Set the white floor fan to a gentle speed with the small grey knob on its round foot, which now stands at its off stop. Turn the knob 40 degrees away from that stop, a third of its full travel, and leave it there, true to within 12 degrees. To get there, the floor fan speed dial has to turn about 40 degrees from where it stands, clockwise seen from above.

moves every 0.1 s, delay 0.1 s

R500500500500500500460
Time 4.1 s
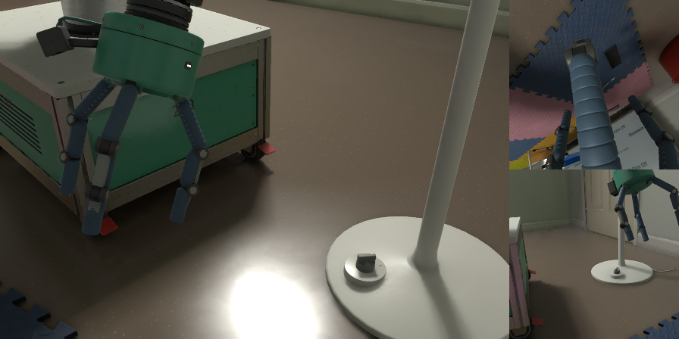C531 R463578357474589461584500445128e478385394

R504502502502501499460
R510506507505503497460
R518512514508506494500
R524517522511508492500
R530519526513509490460
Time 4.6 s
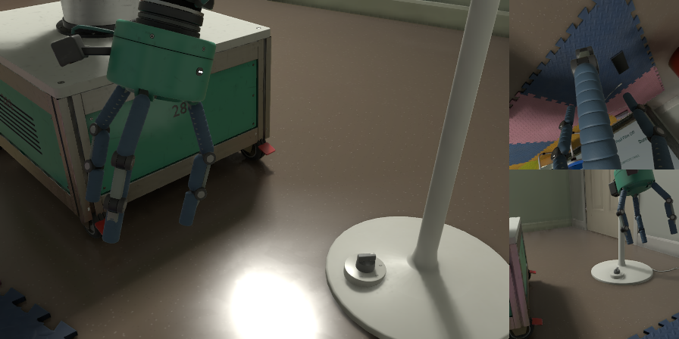C531 R468581361477593470580500440098e480385394

R533520527513510488468
R533520529512510486500
R533520530511510485500
R532519528509509486500
R530517525508508487500
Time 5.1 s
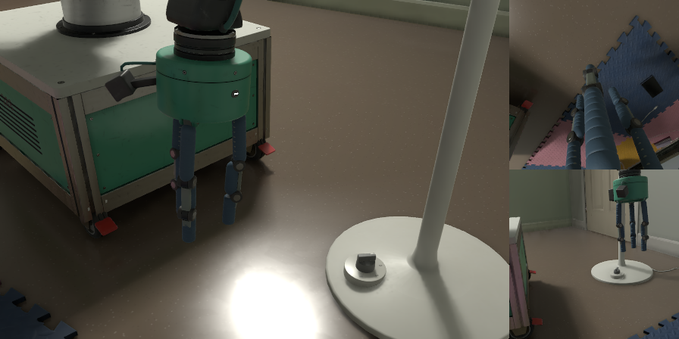C531 R486592375495600492568498426055e483391395

R528515525506508487500
R530517526506509486500
R533520530505510484500
R536521530504510483500
R536520530502510483500
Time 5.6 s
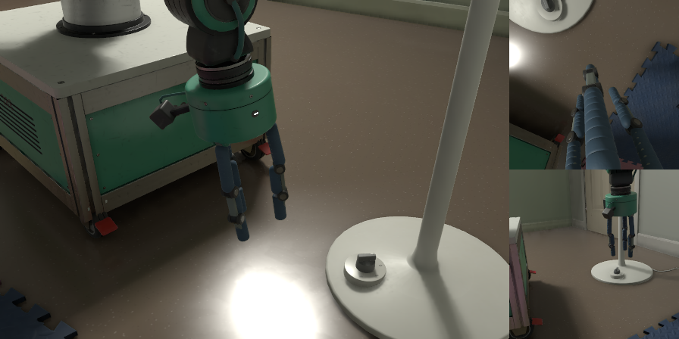C531 R502602389518598501553491416055e480401405

R537522528501510483500
R536523528500511483500
R537524525499511483500
R537525524498512484500
R537526521496512485500
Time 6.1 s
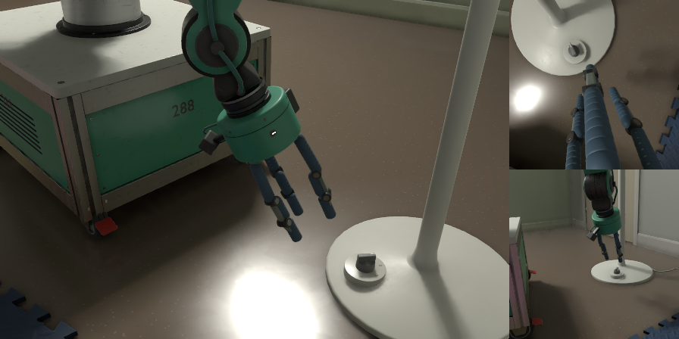C531 R522614403545589496532480408055e477420424

R536526518495512485500
R533526514495512486500
R530524511495511489500
R522518507496508492500
R514512503497506494500
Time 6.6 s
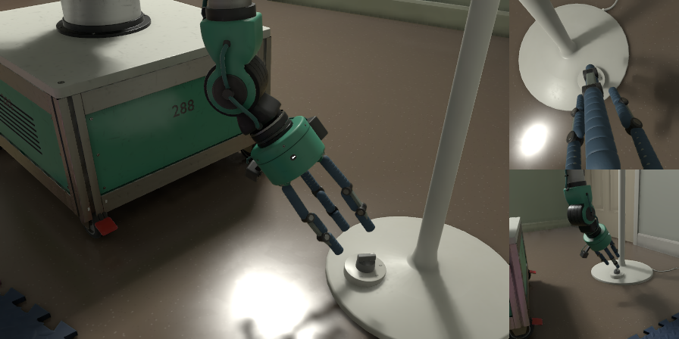C531 R539627411560577480508469405055e479443445

R507506501
R502502502499501499500
hold
hold
hold
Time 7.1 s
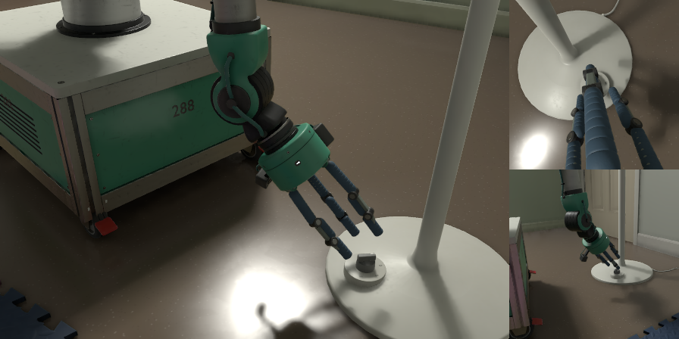C531 R542629411562574476503466406055e479449450

hold
R503506499
R507511498
R510514497
R511513496
R510512496
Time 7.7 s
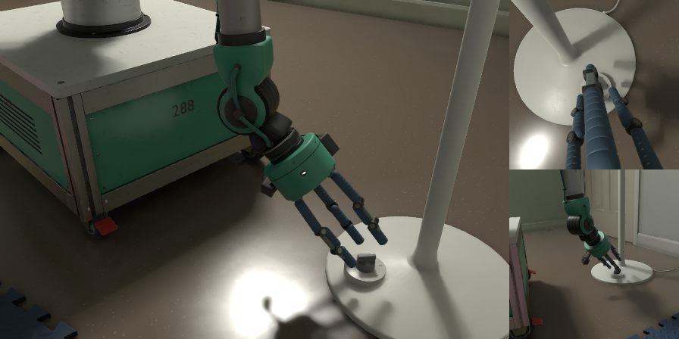C531 R545634410562574476503467406055e479454451

R507508498500500500463
R504504498
R502502499
hold
hold
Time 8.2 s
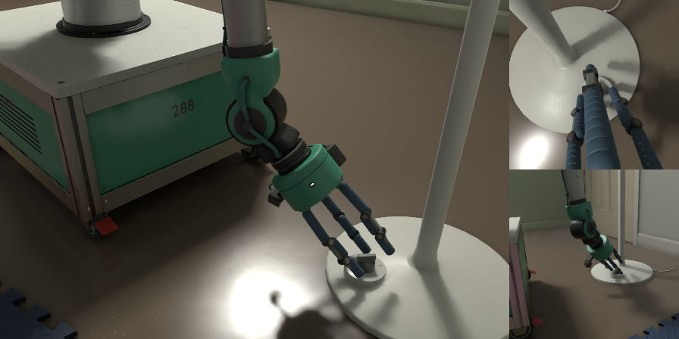C531 R548638409562574476503467406050e480459453

hold
hold
hold
hold
R500499500500504500500
R500499500500509500500e512496503
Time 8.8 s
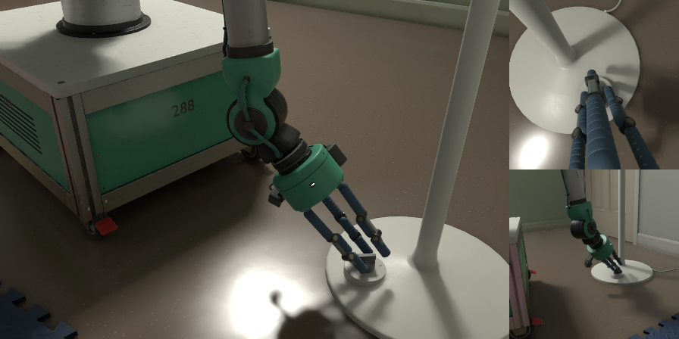C531 R548638409562574475502467406035e480459453

R500499500500514500500
R500499499500517500500
R500499499501518499500
R500500499501518499500
R500500499501519499500
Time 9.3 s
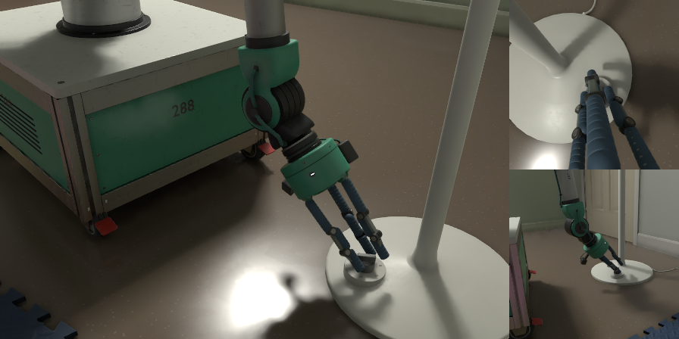C531 R548637409552574458476465409035e486458460

R500500499501519499500
R500500499501518498500
R500500500501517498500
R500500500501514498500
R500500500501510498500
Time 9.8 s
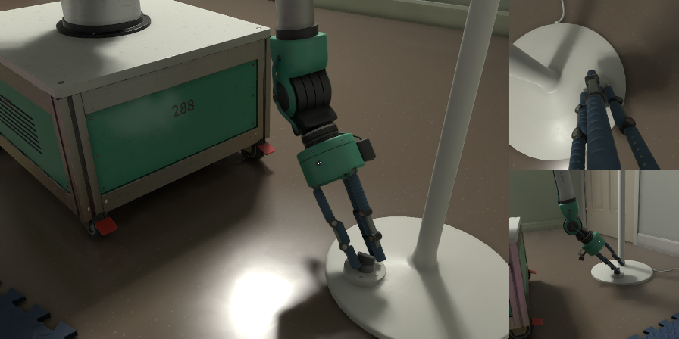C531 R547637409534574442447464423035e496459468

R500500500501505498500
hold
hold
hold
hold
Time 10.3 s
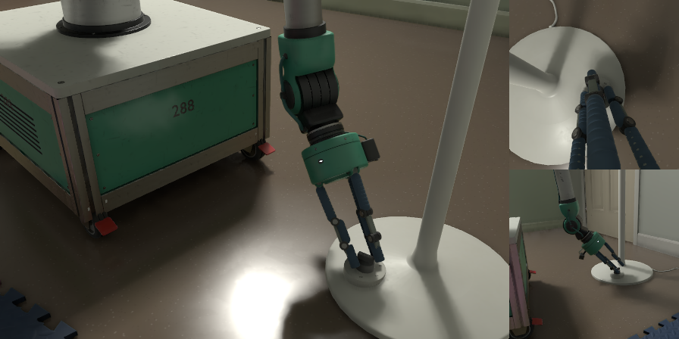C531 R547637409531574441442465426035e498459470

hold
hold
hold
hold
hold
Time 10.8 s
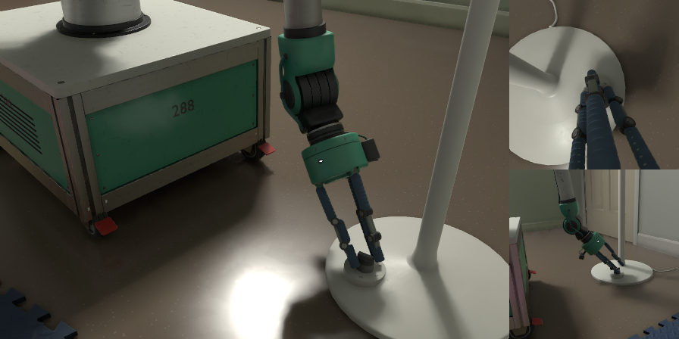C531 R547637409531574441442465426035e498459470

hold
R500500500
hold
hold
hold
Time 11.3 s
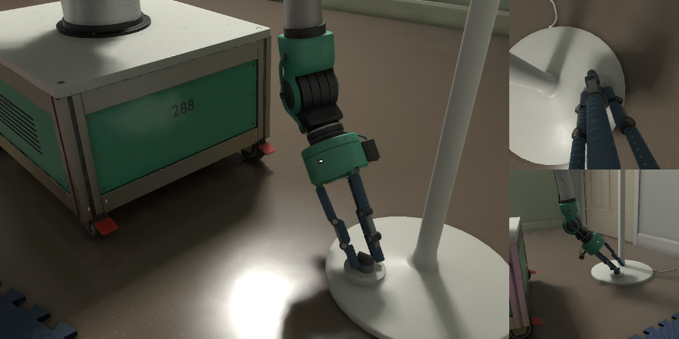C531 R547637409531574441442465426035e498459470

hold
hold
hold
hold
hold
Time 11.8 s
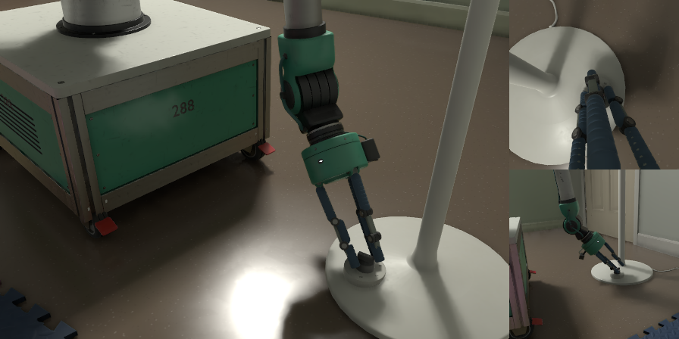C531 R547637409531574441442465426035e498459470

hold
hold
hold
hold
hold
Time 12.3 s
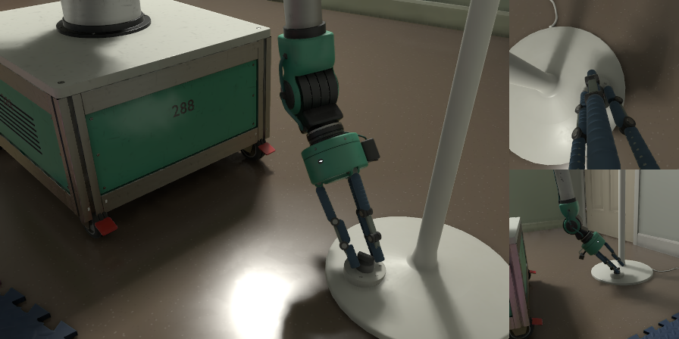C531 R547637409531574441442465426035e498459470

hold
hold
hold
hold
hold
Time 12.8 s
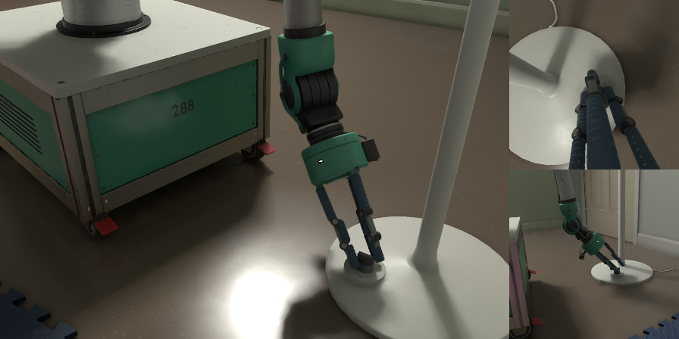C531 R547637409531574441442465426035e498459470

hold
hold
hold
hold
hold
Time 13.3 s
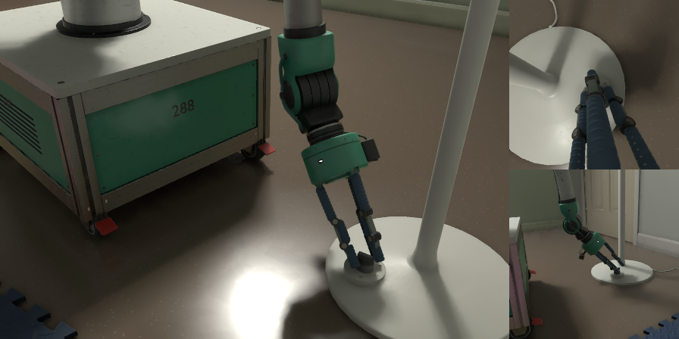C531 R547637409531574441442465426035e498459470

hold
hold
hold
hold
hold
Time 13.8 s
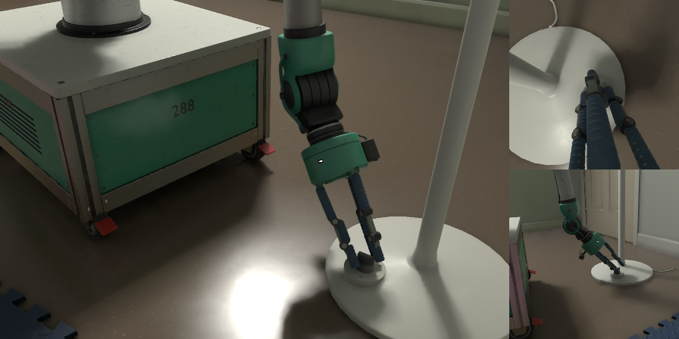C531 R547637409531574441442465426035e498459470

hold
R500500500501500499522
hold
hold
hold
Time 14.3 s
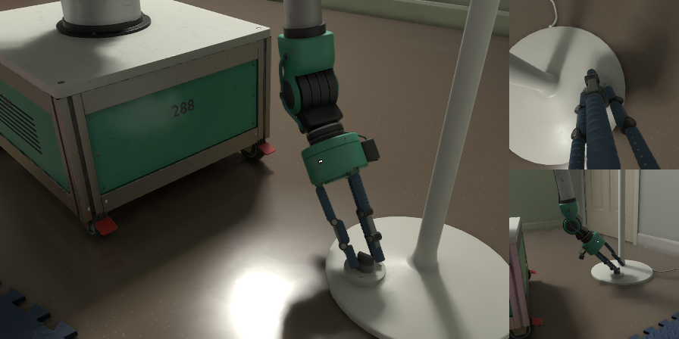C531 R547638409531574441442466426045e498459469

hold
R499495502
R497489505
R496479508e516475494
R495469510
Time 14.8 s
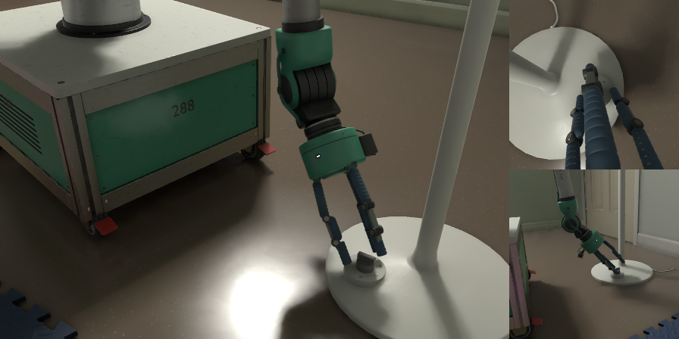C531 R546635410532574441442466426058e499456469

R495460511
R493456511
R496459508e522456492
R497469506
R499482503
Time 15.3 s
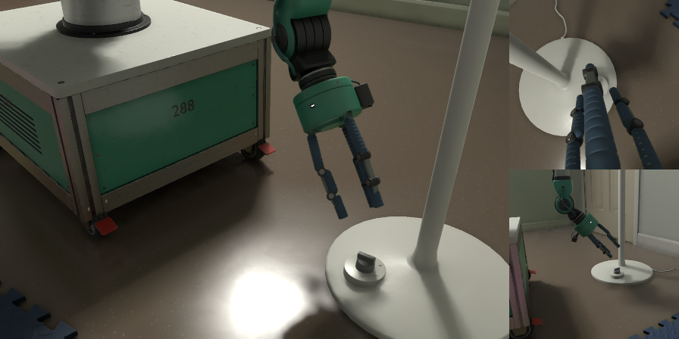C531 R544614415532574442442467426058e508434466

R499492501
hold
hold
hold
hold
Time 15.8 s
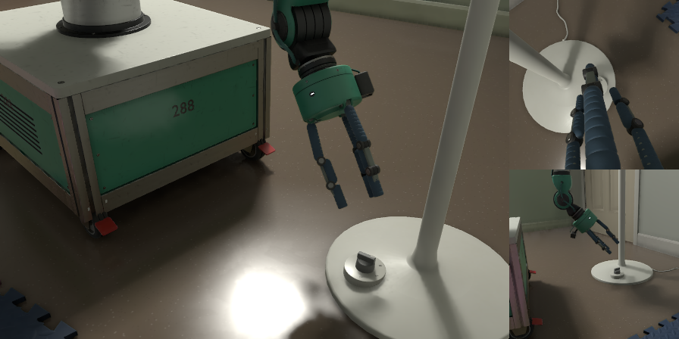C531 R543611416532574441442466426058e511429465

hold
hold
hold
hold
hold
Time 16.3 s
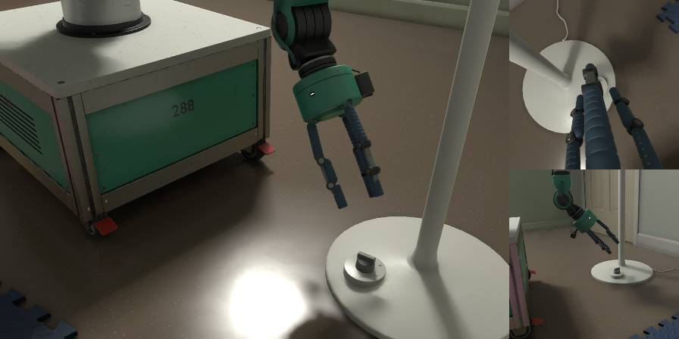C531 R543611416532574441442466426058e511429465

hold
hold
hold
hold
hold
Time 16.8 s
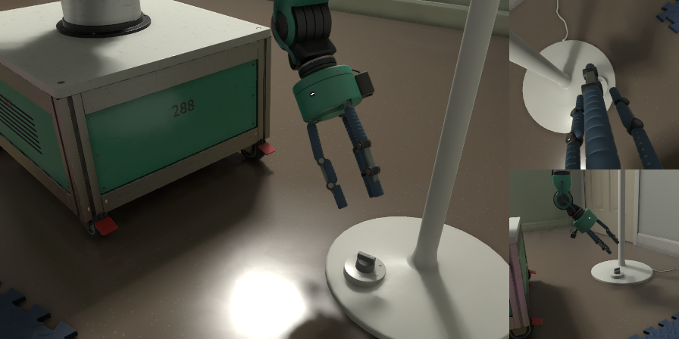C531 R543611416532574441442466426058e511429465

hold
hold
hold
hold
hold
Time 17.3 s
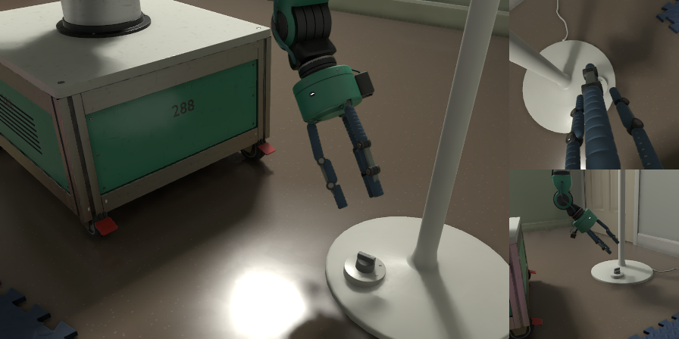C531 R543611416532574441442466426058e511429465

hold
hold
hold
hold
hold
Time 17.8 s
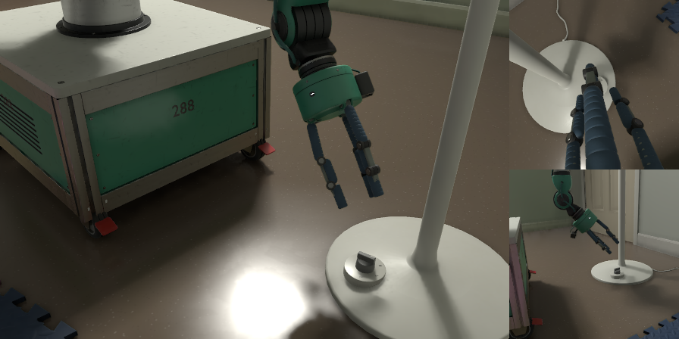C531 R543611416532574441442466426058e511429465

hold
hold
hold
hold
hold
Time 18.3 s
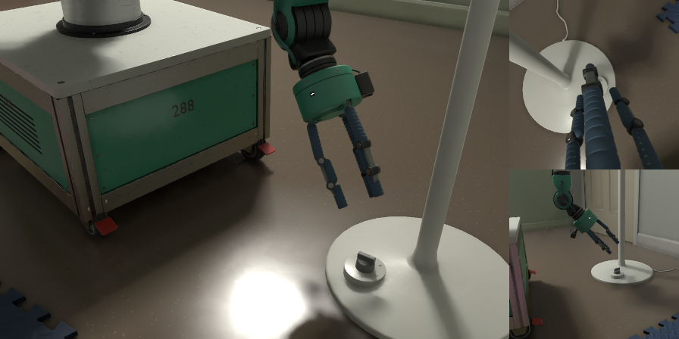C531 R543611416532574441442466426058e511429465

done
